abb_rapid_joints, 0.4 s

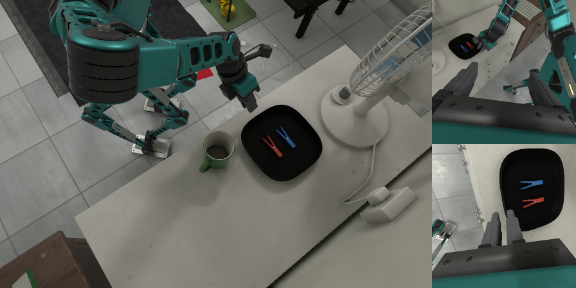R joints -43 135 30 126 -108 51 32, 447 -252 84, 44 -10 -89, 65 -65 39, 15. L joints 91 36 -41 100 -55 89 -17, 359 52 401, -13 -79 -60, -99 15 2, 94. Torso joints 137. Camera 377 -630 754, 0 35 -94, 99 16 6
T_ROB_R: MoveAbsJ [-43.0,135.4,29.9,126.3,-107.8,50.8,32.2], vmax, fine, tool0;
T_ROB_R: g_MoveTo 14.8;
T_ROB_L: MoveAbsJ [91.0,35.8,-41.2,100.3,-54.6,88.5,-17.4], vmax, fine, tool0;
T_ROB_L: g_MoveTo 94.0;
Set_torso [136.8];

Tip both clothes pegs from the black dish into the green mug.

T_ROB_R: MoveAbsJ [-45.3,136.0,29.9,124.9,-109.4,49.7,33.0], vmax, fine, tool0;
